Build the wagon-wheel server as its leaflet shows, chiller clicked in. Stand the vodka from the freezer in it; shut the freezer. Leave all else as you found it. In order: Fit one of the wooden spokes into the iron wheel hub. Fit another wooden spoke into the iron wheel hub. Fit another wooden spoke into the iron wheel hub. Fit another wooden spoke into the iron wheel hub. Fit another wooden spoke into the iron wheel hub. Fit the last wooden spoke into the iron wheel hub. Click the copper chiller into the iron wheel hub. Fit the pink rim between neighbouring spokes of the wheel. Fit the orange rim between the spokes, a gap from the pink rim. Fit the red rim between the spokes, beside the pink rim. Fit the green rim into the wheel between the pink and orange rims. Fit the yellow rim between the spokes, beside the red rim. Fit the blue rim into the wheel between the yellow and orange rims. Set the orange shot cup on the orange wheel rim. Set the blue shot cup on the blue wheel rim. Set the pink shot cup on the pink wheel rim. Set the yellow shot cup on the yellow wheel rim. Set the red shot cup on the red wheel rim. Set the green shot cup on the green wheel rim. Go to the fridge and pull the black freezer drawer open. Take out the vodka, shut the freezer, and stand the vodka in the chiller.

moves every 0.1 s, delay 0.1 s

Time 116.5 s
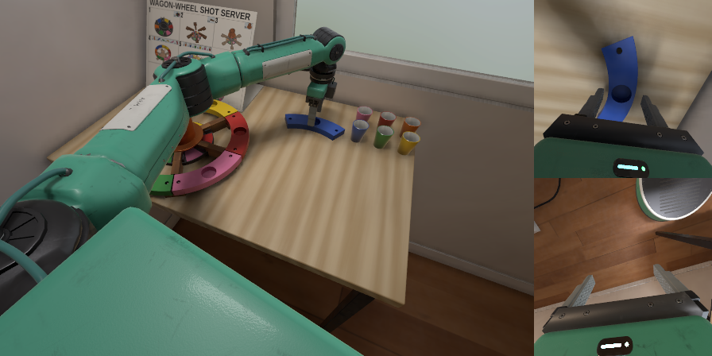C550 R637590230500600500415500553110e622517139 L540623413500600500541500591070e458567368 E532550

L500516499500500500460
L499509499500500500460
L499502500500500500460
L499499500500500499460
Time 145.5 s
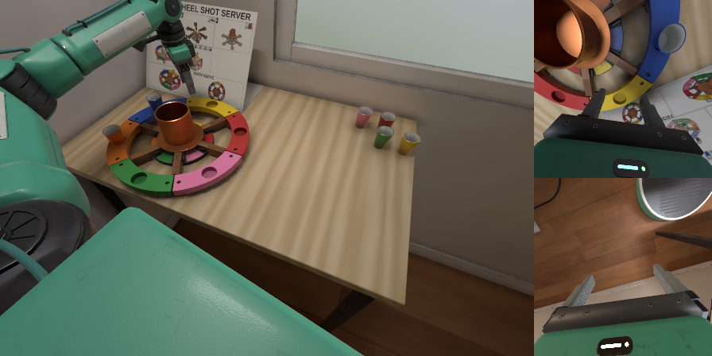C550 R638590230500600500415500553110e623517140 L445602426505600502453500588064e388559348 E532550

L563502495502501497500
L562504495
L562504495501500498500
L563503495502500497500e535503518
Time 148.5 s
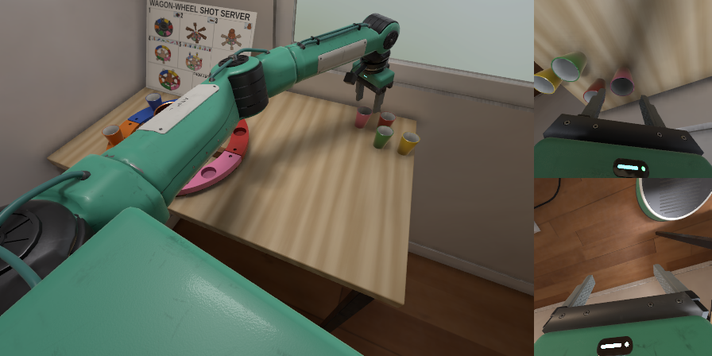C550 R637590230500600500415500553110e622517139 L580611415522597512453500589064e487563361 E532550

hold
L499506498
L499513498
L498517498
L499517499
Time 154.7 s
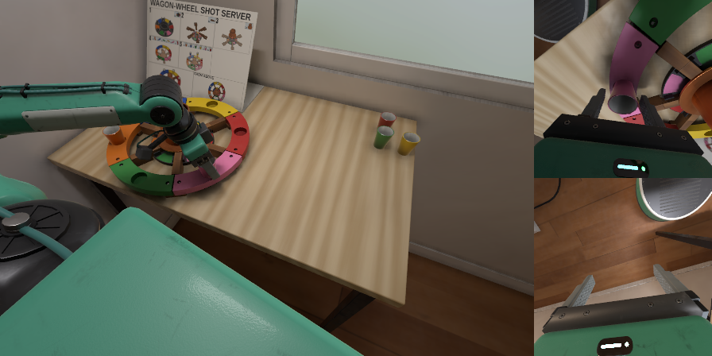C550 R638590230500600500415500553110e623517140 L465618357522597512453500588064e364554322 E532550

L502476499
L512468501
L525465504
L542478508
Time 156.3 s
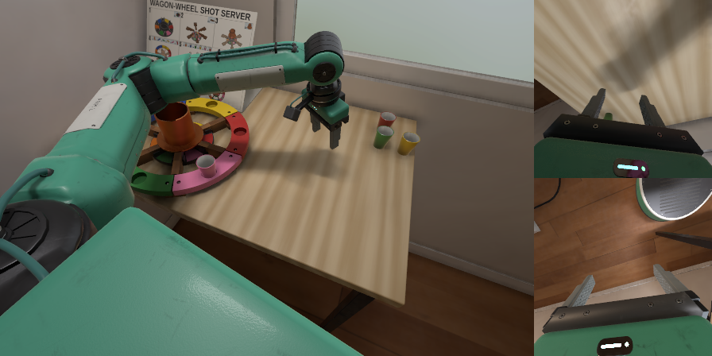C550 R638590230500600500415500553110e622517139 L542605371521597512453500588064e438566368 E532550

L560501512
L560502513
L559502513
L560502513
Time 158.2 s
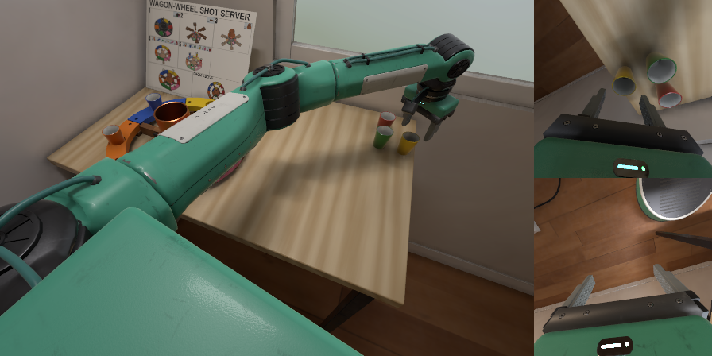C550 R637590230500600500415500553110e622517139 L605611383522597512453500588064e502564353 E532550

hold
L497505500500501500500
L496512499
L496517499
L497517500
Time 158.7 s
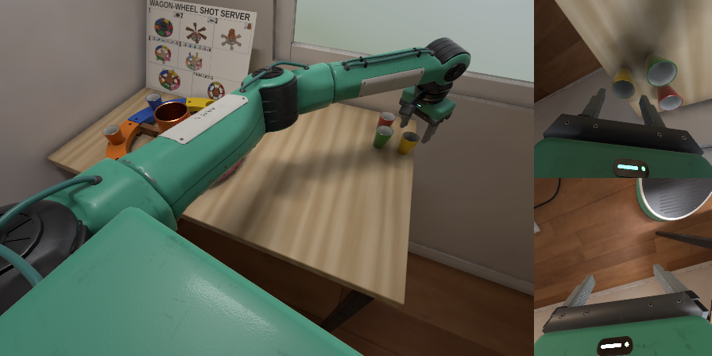C550 R637590230500600500415500553110e622517140 L604614383522597512454500589064e501566353 E532550

L498515500
L499512500499500500460
L499506500500500500460
L498501499500500499460
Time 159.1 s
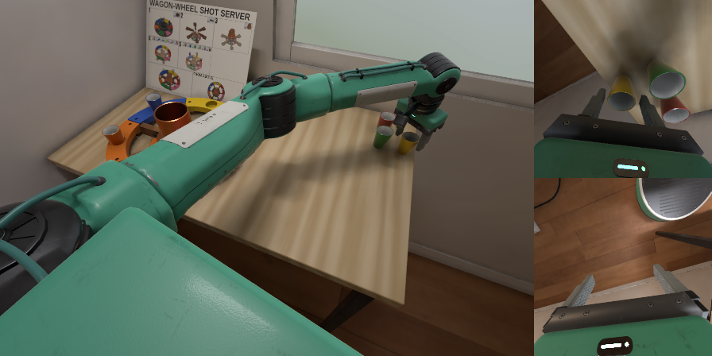C550 R637590230500600500415500553110e622517139 L604621383522597511454500589058e501569353 E532550

L498500499500500499490
L498498500500500500490
L499488500500500500490
L499475500
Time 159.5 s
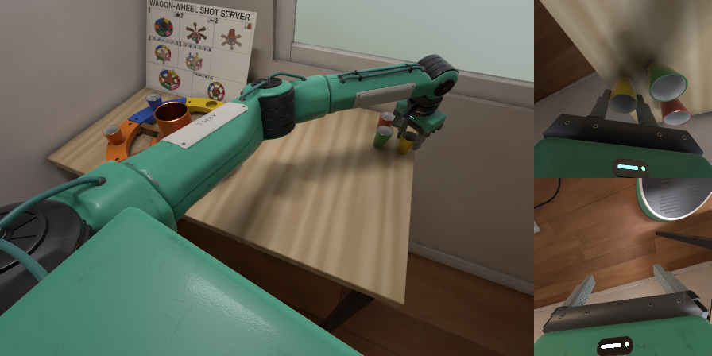C550 R637590230500600500415500553110e622517139 L604621383522597511454500589046e501570353 E532550

L497460500e500479502
L492450501e498471505
L480450505
L466459510
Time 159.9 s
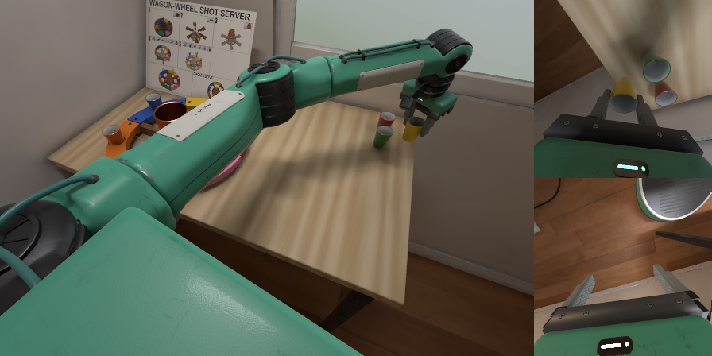C550 R637590230500600500415500553110e621517139 L603606384522597511454500589046e499561355 E532550

L452475515
L444492517
L441501519
L441504519e448506514
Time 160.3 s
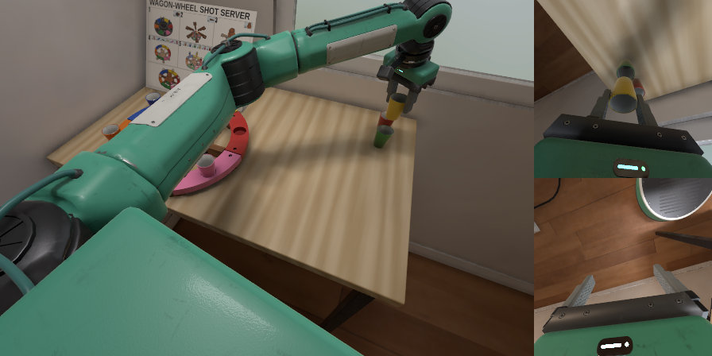C550 R637589230500600500415500553110e622517139 L584594390523597512454500589046e482558363 E532550

L441505518e448504511
L440505518
L440505519
L441504519
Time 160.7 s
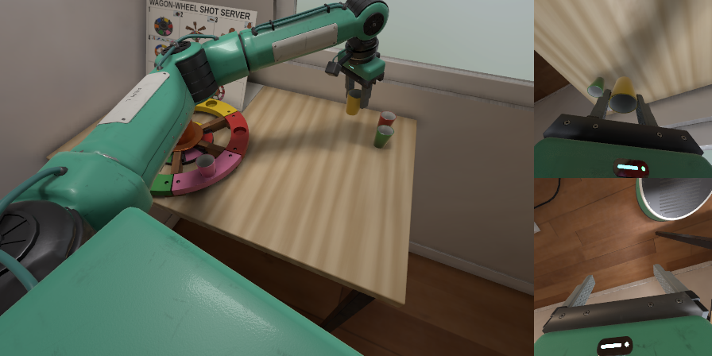C550 R637589230500600500415500553110e622517139 L560597398522597511454500589046e458560368 E532550

L442505518e452503498
L441505519
L441503519
L442504518
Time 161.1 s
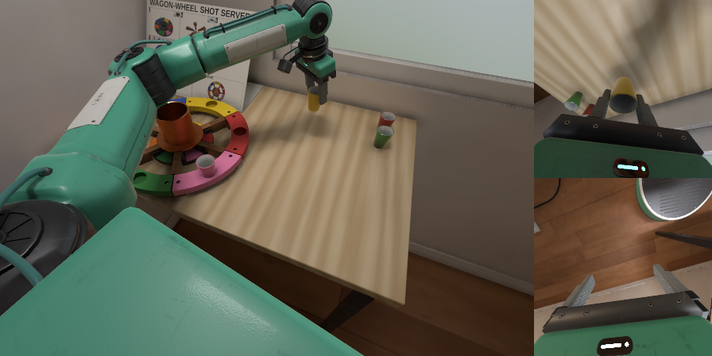C550 R638590230500600500415500553110e622517139 L534599407522597511454501589046e436563368 E532550

L442504518
L442504518e462500489
L442504518e462496487
L442504519
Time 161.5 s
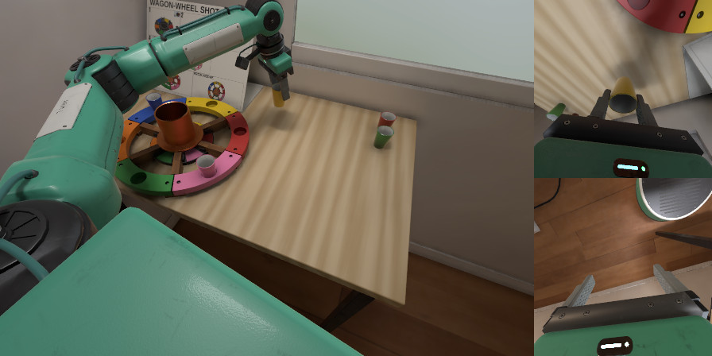C550 R638590230500600500415500553110e622517139 L510601415522597511454501589046e417564363 E532550

L442504519
L443505518
L443506518
L444507517501500501500
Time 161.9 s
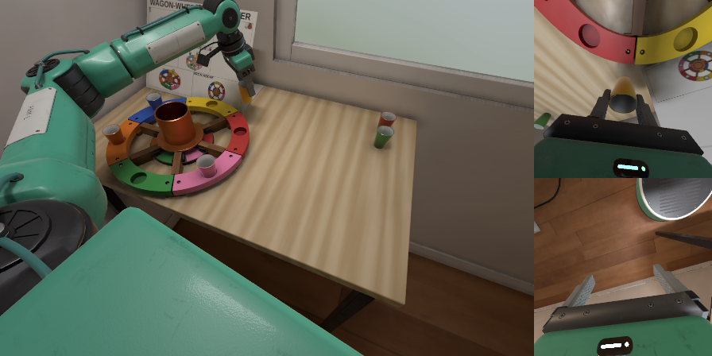C550 R638590230500600500415500553110e622517139 L485604424523597510454501589046e403564357 E532550

L447507517
L453507515
L465505511e490498493
L476503507e494497496
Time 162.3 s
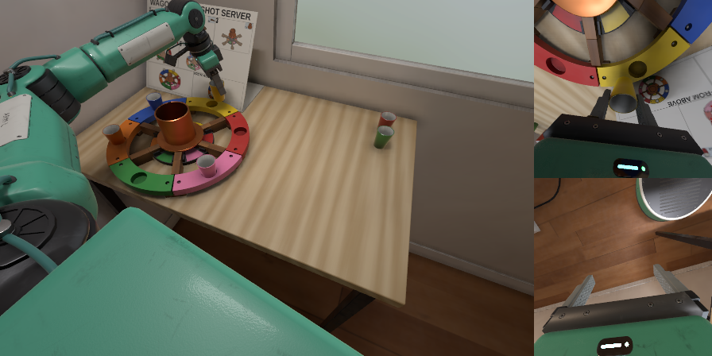C550 R638590230500600500415500553110e623517139 L460608433522597511454500589046e393564351 E532550

L489501503e499498500
L497499500
hold
hold
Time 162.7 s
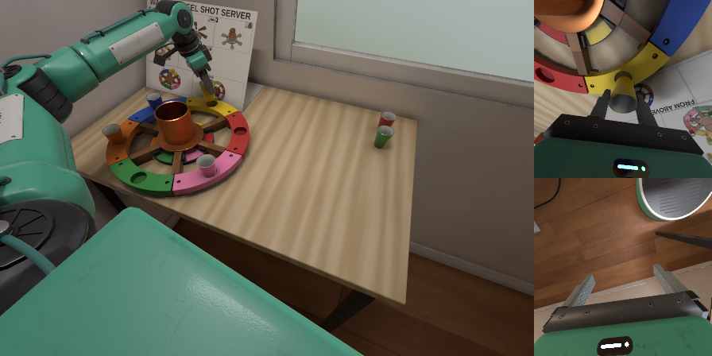C550 R638589230500600500415500553110e622517139 L456608434522597511454500589046e392563351 E532550

hold
hold
L500499498
L501499498
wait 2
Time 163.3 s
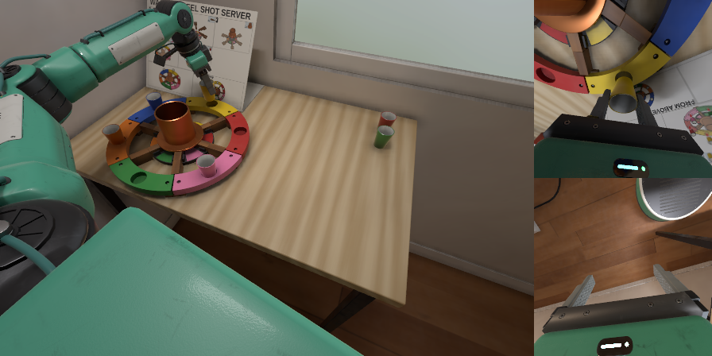C550 R638589230500600500415500553110e622517139 L456608434522597511454500589046e392563350 E532550

hold
L500507498
L501515498
L500515498
L500512499
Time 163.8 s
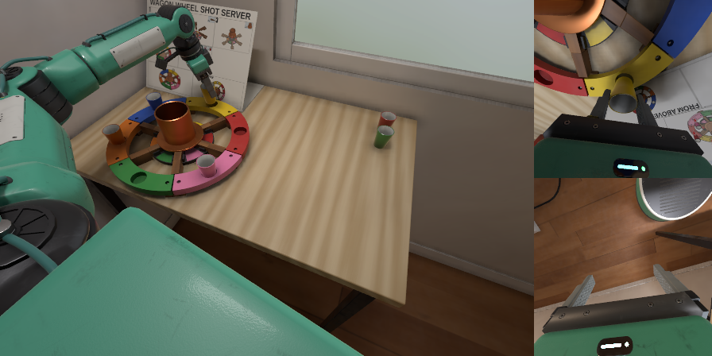C550 R638589230500600500415500553110e622517139 L456612434522597511454500589046e391564350 E532550

L500509499
L500507499
L500504499
hold
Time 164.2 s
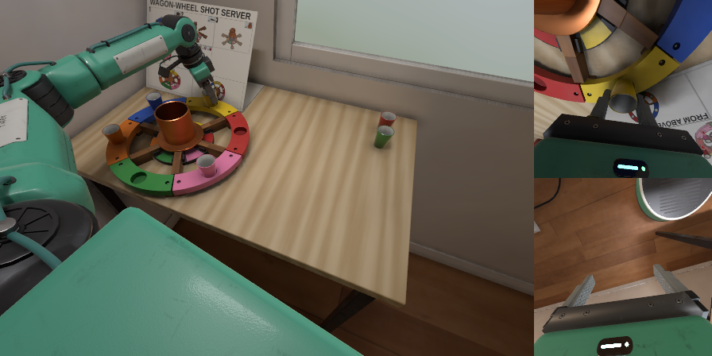C550 R638589230500600500415500553110e622517139 L456616434522597511454500589046e391565350 E532550

hold
L499500499500500500519
hold
L500499499
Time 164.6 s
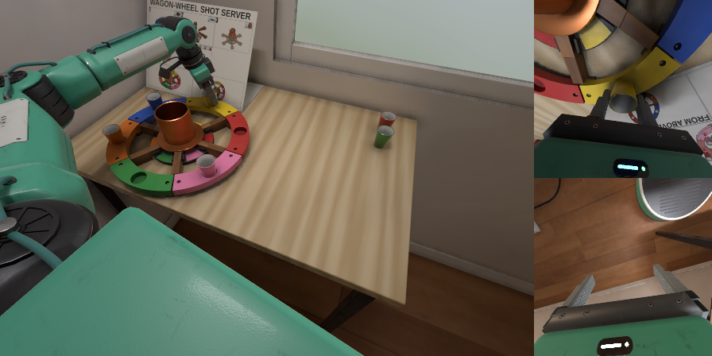C550 R638589230500600500415500553110e622517139 L456617434522597511454500589056e391565350 E532550

hold
L500493499
L500483499
L502470498
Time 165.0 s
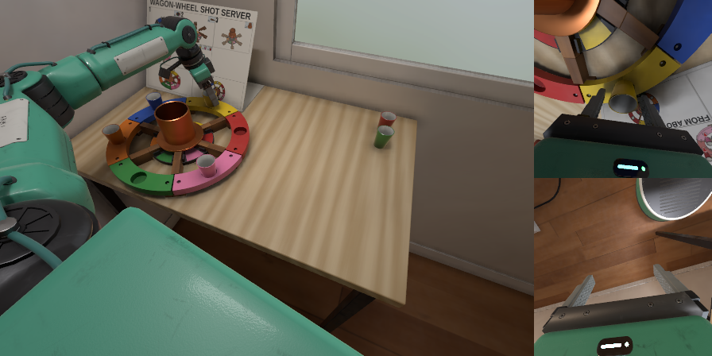C550 R638589230500600500415500553110e622517139 L456616433522597511454500589065e391565350 E532550

L506458496500500499500
L519463490
L537481482501500499500e508495506
L550498477501500498500
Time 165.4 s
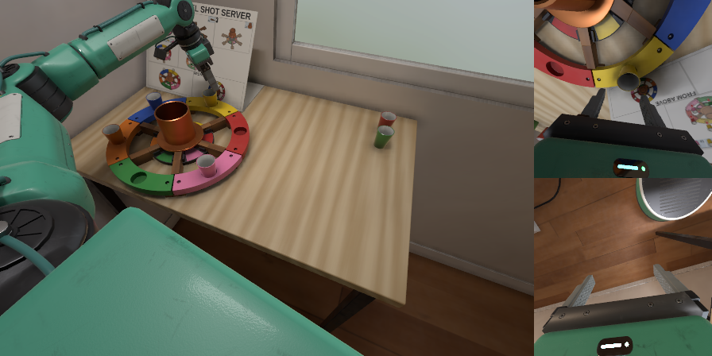C550 R638589230500600500415500553110e623517140 L460602432523597511454500589065e393562351 E532550

L555503475501500498500
L554504476501500498500
L554502477501500497500
L555502478501500497500e524504513
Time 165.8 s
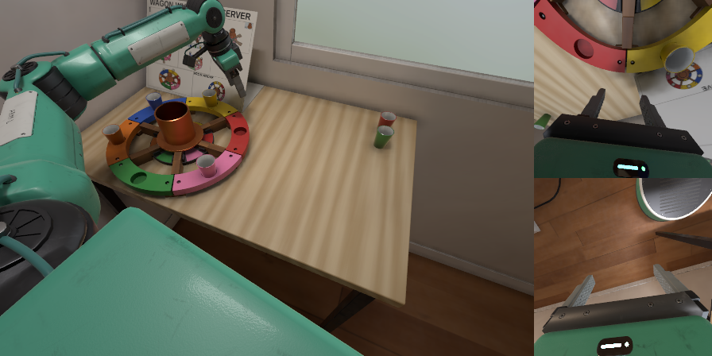C550 R638590230500600500415500553110e622517139 L483602422525596513454500589065e398563355 E532550

L556503480501500498500e530504515
L556502482501500498500e533504515
L557503483501500497500e537506515
L557502486501500497500e539505514
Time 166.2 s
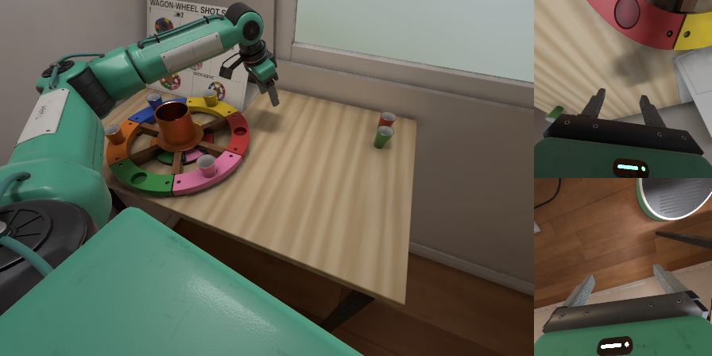C550 R638590230500600500415500553110e622517139 L507604413528595515454500589065e410565361 E532550

L557503488501500498500e542504513
L557502490501500498500
L557503493501500497500
L558502495501500497500
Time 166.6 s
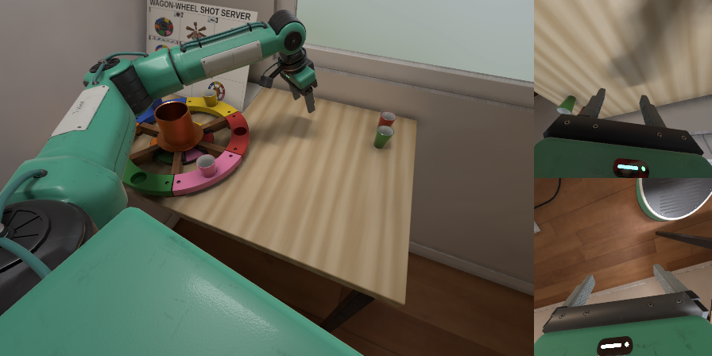C550 R638590230500600500415500553110e622517139 L532605407531594516453500589065e428567366 E532550

L558502496502500498500
L558502498502500498500e554500502
L558502500502500497500e554499499
L558502502502500497500e555500495
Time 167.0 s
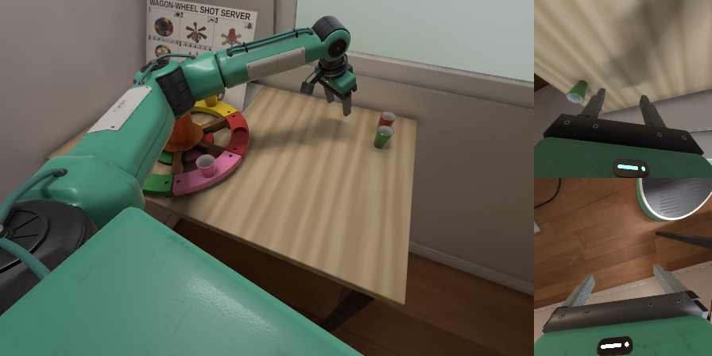C550 R638590230500600500415500553110e622517139 L558607405534593517453500589065e451568368 E532550

L558503504501500497500e560498492
L555503504501500497500
L550502504
L540502504502500498500
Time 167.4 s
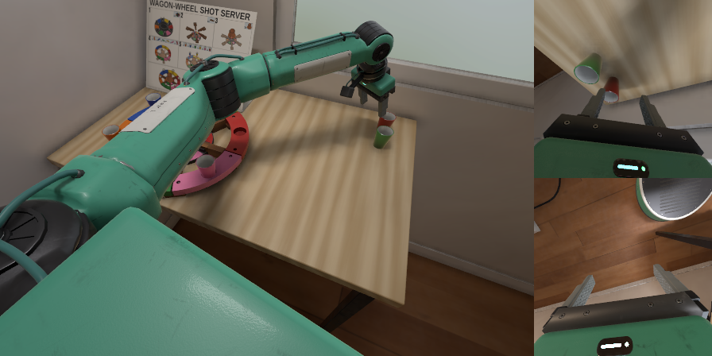C550 R637590230500600500415500553110e622517139 L583609406537591518454501589065e475568365 E532550

L527503503
L514503503
hold
L499499500
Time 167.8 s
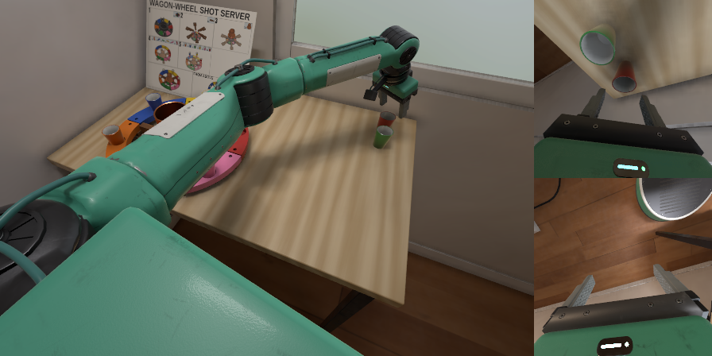C550 R637590230500600500415500553110e621517139 L597611408538590520454500589065e490567359 E532550

hold
hold
hold
L498499500
L497499501
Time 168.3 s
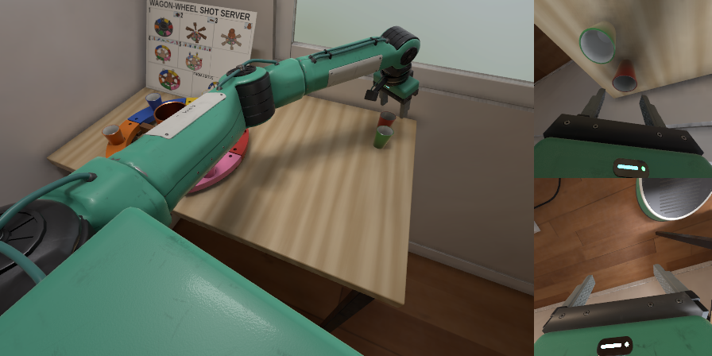C550 R637590230500600500415500553110e622517139 L597611408539590520454500589065e490567359 E532550

hold
hold
hold
L498505499
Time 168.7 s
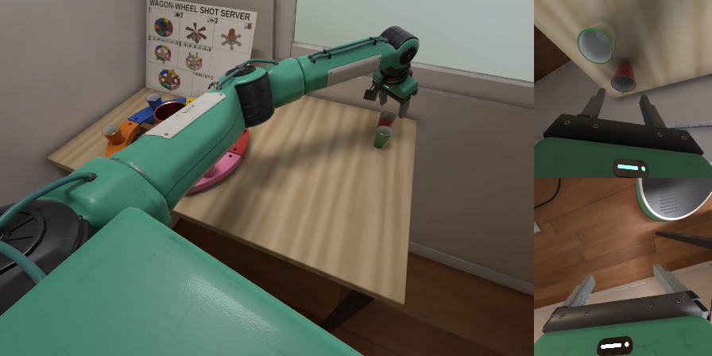C550 R637590230500600500415500553110e622517139 L597611408539590520454500589065e490567359 E532550

L498512498
L498517499
L498518500
L498516499
